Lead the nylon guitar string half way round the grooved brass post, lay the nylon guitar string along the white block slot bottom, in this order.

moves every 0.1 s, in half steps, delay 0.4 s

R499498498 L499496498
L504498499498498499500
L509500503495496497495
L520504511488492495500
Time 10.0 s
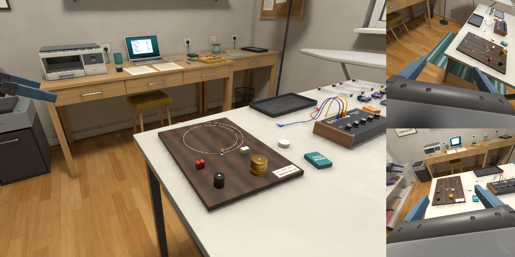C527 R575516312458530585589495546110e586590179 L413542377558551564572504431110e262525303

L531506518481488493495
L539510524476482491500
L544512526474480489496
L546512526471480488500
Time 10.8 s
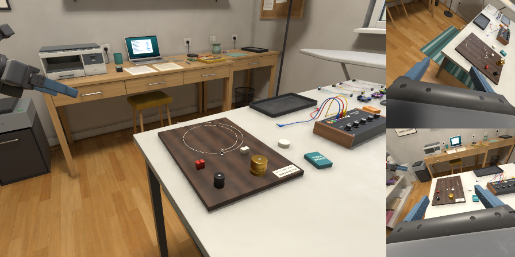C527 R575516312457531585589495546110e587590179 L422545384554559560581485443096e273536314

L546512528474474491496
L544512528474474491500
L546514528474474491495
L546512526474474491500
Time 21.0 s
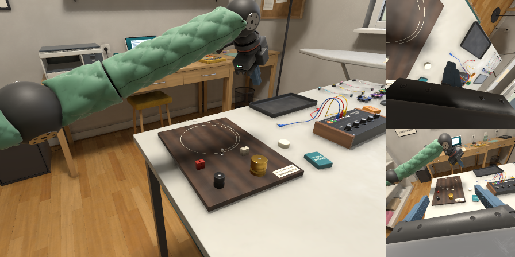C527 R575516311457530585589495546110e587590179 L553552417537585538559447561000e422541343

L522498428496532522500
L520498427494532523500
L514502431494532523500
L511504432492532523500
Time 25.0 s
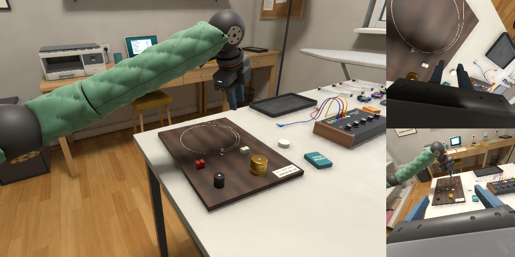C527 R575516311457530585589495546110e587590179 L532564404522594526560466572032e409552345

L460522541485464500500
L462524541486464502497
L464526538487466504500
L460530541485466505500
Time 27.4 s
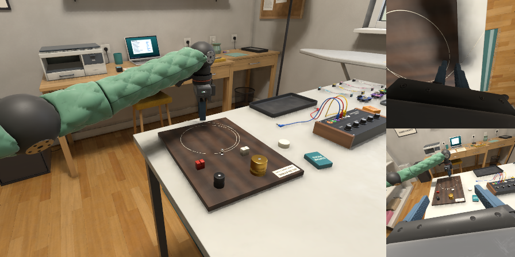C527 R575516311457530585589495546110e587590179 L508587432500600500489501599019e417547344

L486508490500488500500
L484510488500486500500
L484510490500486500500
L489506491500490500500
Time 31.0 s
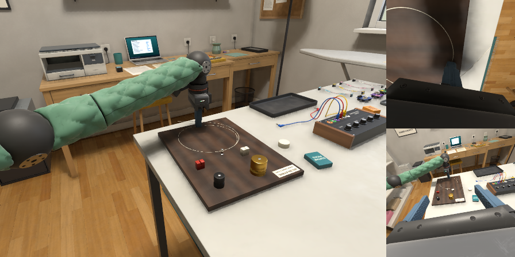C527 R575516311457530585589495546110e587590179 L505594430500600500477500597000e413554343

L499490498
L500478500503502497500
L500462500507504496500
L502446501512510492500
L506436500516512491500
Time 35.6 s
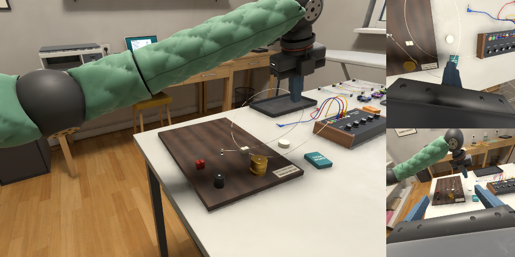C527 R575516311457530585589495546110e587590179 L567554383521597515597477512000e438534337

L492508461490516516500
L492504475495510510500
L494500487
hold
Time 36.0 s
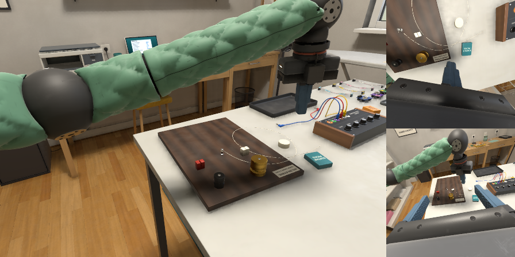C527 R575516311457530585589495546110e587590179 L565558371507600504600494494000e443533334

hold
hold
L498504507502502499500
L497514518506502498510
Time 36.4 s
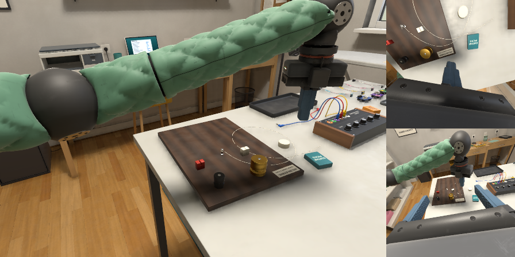C527 R575516311457530585589495546110e587590179 L565559367501600500599499488000e445533333

L496530535512504498509
L494544550516504497514
L494554562520504496500
L492560569522506495509
L491556567522506495500
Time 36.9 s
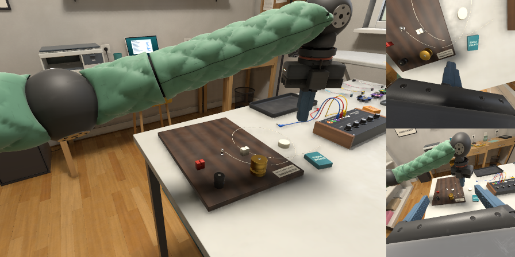C527 R575516311457530585589495546110e587590179 L565561368501600502599499487000e445533333

L493550559520506496500e511506495
L494538544516504497500
L496520526510502499500
L497508511
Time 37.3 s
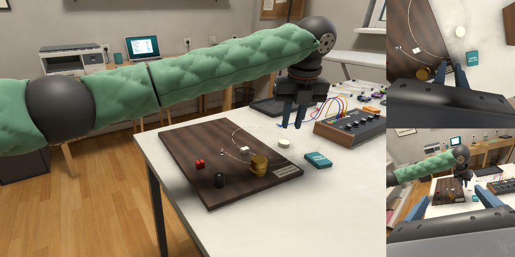C527 R575516311457530585589495546110e587590179 L564572380503599514599499483020e443536333

hold
hold
hold
L502500499
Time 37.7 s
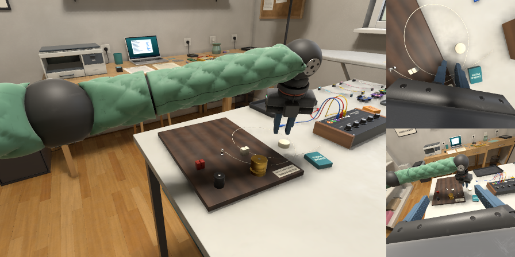C527 R575516311457530585589495546110e587590179 L564580390505597525598500481020e441538334

L512504498
L527510500
L538514501499500498497
L542516502
L540516502
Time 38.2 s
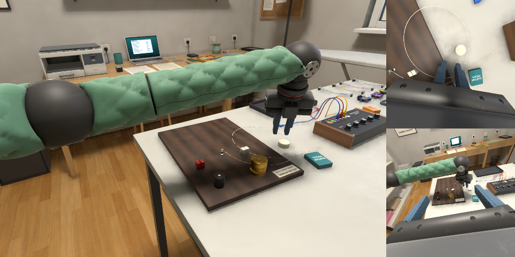C527 R575516311457530585589495546110e587590179 L564581391505597525598500481020e442538334

L529510499502502499500
L514504498
L503500497502500499500
R496496499
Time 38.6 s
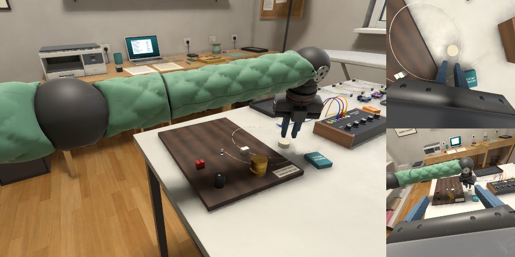C527 R576516311457530585589495546110e587590179 L571585392505597524598500481017e451535328

L497496497
hold
hold
hold
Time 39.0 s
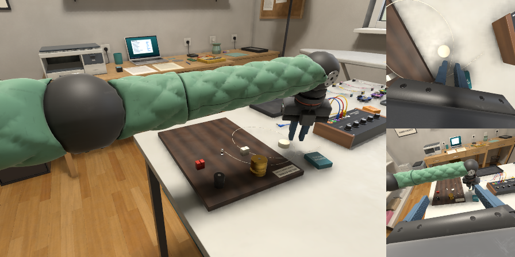C527 R575516311457530585589495546110e587590179 L576587392505597525598500480017e458533322

L494500495
L496504495500502500500
R498496499 L496506495500504500500
L498506494500504500497
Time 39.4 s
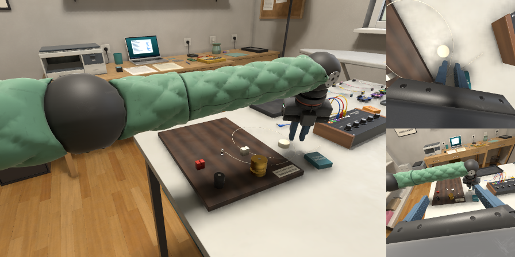C527 R575516311457530585589495546110e587590179 L577587392505597525598500480017e459533322

L496506495
L498506494499502498500
L496506495
L496508495500502500500
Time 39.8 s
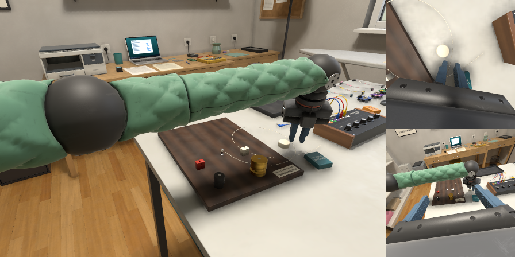C527 R575516311457530585589495546110e587590179 L577588391505597525598500479017e459533322

L497506497
L497506497
L493506498
L493508496
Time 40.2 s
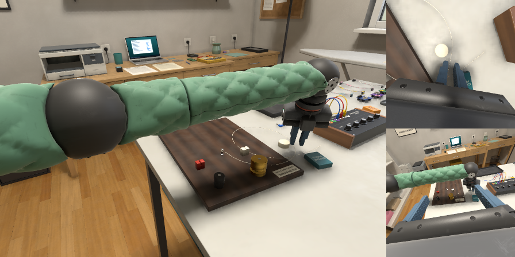C527 R575516311457530585589495546110e587590179 L577591391506597525597500478014e459535321

L493508496
L494508495
L494508495
L494506495
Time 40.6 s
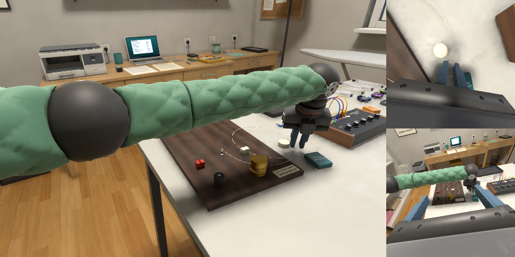C527 R576516311457530585589495546110e587590179 L578593391506597525597500477014e460535320

L493504496
L495500497
L495500497
L494500495
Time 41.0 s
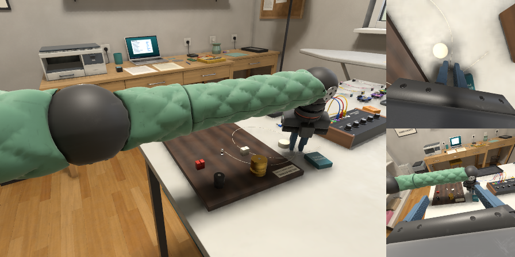C527 R575516311457530585589495546110e587590179 L578596391506597525597500477014e460536320

L493500496
L493494496
hold
hold
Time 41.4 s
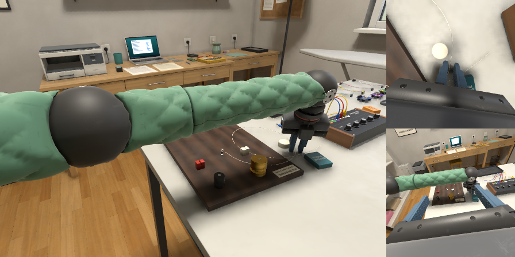C527 R575516311457530585589495546110e587590179 L578597391506597525597500477014e461537319

hold
hold
hold
hold
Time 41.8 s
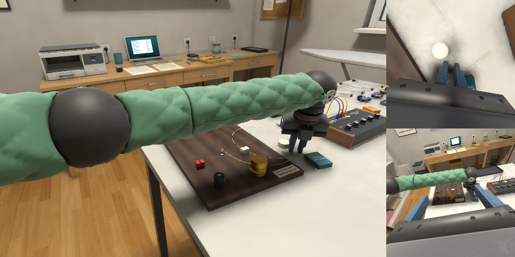C527 R575516311457530585589495546110e587590179 L577597391506597525597500477014e460537319

hold
L494496495499500498486
hold
hold
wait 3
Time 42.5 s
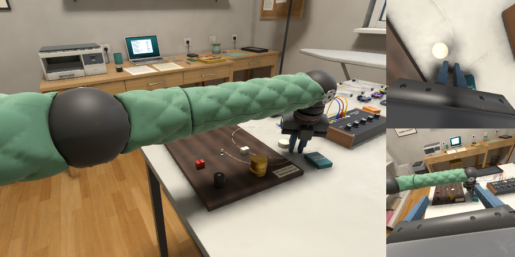C527 R575516311457530585589495546110e587590179 L577597391506597525597500477014e460537319

L495490497
L495484497
L493472496502500499500
L490460495
L484444496
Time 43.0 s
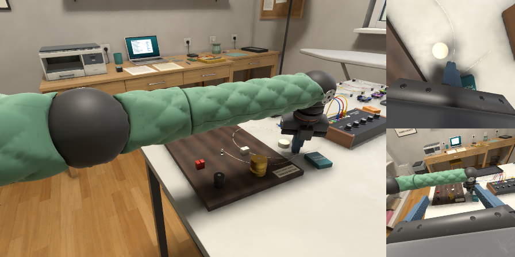C527 R575516311457530585589495546110e587590179 L577597391506597525597500477000e460537320

L482432495500500500500
L476424497
L475418495
L474414491
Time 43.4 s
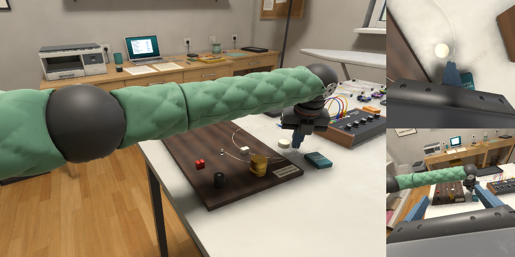C527 R575516311457530585589495546110e587590179 L577592391506596526597500477000e458537322

L477416486
L480420483500498500500
L483422478500496500500
L483430465500496500500e502472506
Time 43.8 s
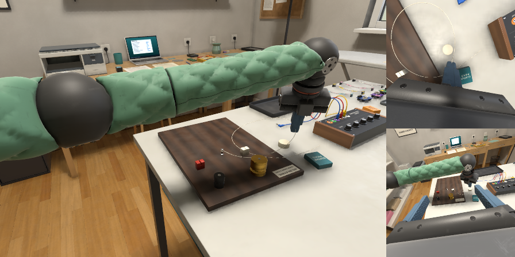C527 R575516311457530585589495546110e587590179 L573577391506596526597500477000e452534328

L482446455498494501500
L480466441498492501500
L481486432500492500500
L482506434500492500500
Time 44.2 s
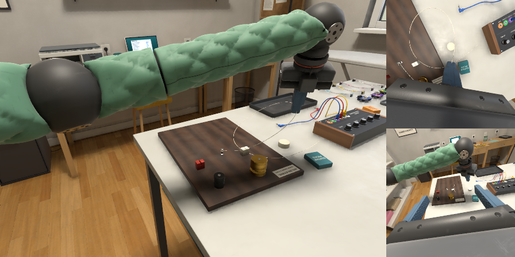C527 R575516311457530585589495546110e587590179 L569561387506596526598500479000e447529332

L484518440498494501500
L486520454498494501500
L491514469
hold
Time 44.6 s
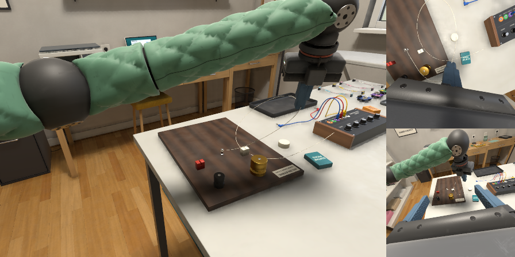C527 R575516311457530585589495546110e587590179 L566556375505596527599499484000e442529335

L496498495
hold
hold
hold
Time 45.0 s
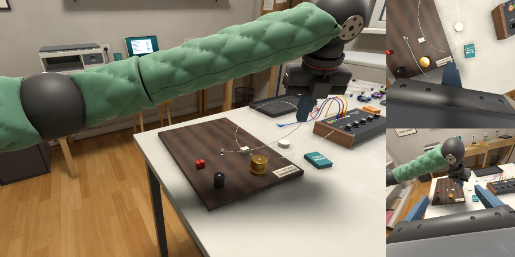C527 R575516311457530585589495546110e587590179 L564560367504596526599500487000e439535336

hold
hold
hold
L498508499
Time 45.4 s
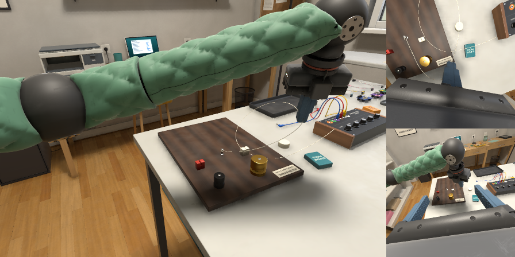C527 R575516311457530585589495546110e587590179 L564560367504596526599500487000e439536336

L498522499
L496544499500498500500
L496562499
L496580501
L497582503
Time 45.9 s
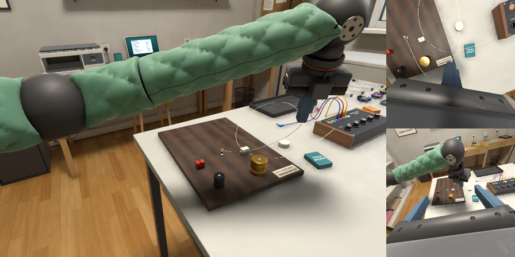C527 R575516311457530585589495546110e587590179 L564560367504596526599500487000e439536336

L491574513500498500500
L485558526500496500500
L475542543500494500500
L470528553502494499500
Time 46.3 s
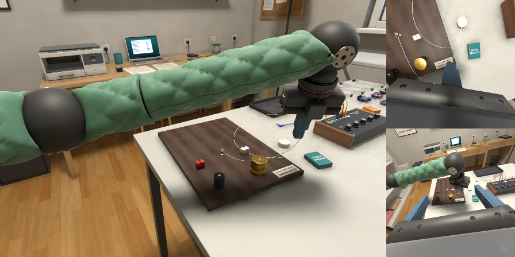C527 R575516311457530585589495546110e587590179 L564573367503596526599500488000e438542335

L468518560502494499500
L466516561500492500500
L463510555499490498500
L460506548499488498500
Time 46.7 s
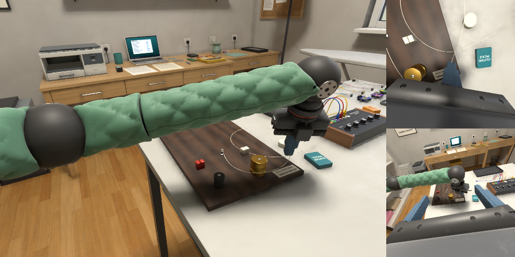C527 R575516311457530585589495546110e587590179 L562586372502597526600500490000e436548334

L460502539500488500500
L461498531500488500500
L469496522502490499500
L479498513
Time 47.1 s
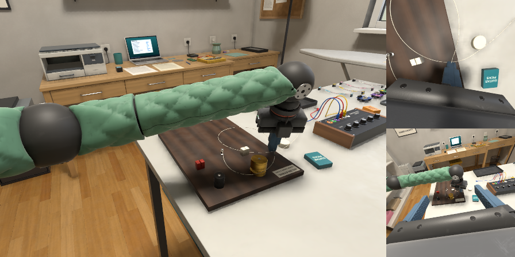C527 R575516311457530585589495546110e587590179 L555590385501596526600500496000e432549336

L489496505500498500500
hold
L498496499
hold
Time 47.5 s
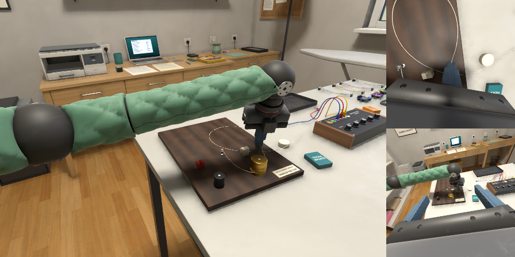C527 R575516311457530585589495546110e587590179 L548591392499596526600500504000e428549338

hold
L496496501
L497498505
L497498505
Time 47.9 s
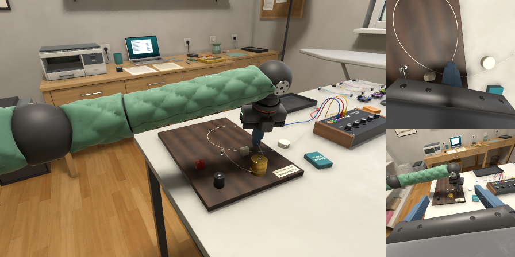C527 R576516311457530585589495546110e587590179 L547591392499596526600500505000e427549338

L499498504
L497496505
L497496505
L497496505
L499496504
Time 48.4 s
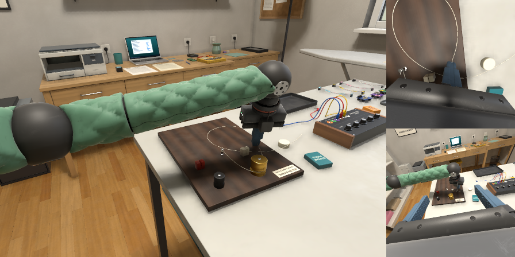C527 R575516311457530585589495546110e587590179 L547591393499596526600500505000e427549338

L499496504
L498496507
L497496497
hold
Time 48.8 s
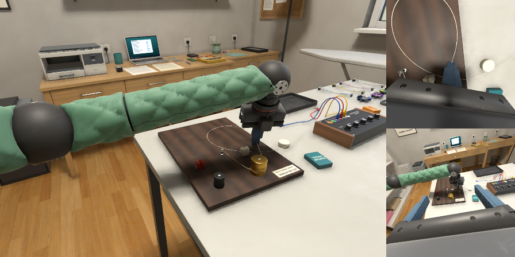C527 R575516311457530585589495546110e587590179 L547591394499596526600500505000e428549338

hold
hold
L498496499
hold
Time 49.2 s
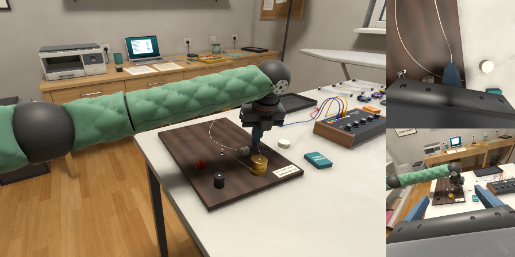C527 R576516311457530585589495546110e587590179 L547591395499597526600500505000e428549338

L494494500500496500500
L487494500500494500500
L479490498500490500500
L472488498500484500500
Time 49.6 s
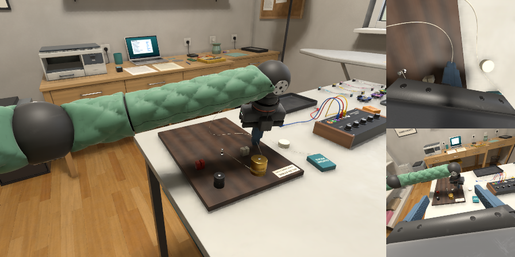C527 R575516311457530585589495546110e587590179 L547591395499596526600500505000e428549338

L467484495500480500500
L464482492500480500500
L464482492500478500500
L464488492500478500500
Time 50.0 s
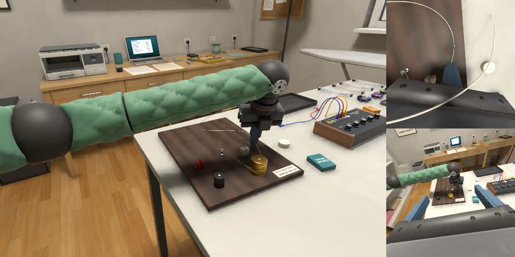C527 R576516311457530585589495546110e587590179 L545591395498596526600500509000e427549339

L468492491500480500500
L474494491500484500500
L484496495500490500500
hold
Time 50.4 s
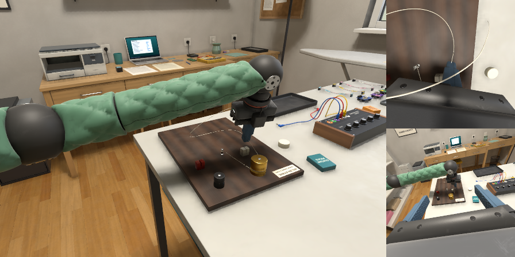C527 R575516311457530585589495546110e587590179 L539588394494596526597500523000e422550340

hold
hold
L496500501504498501500
L496504501507496502500
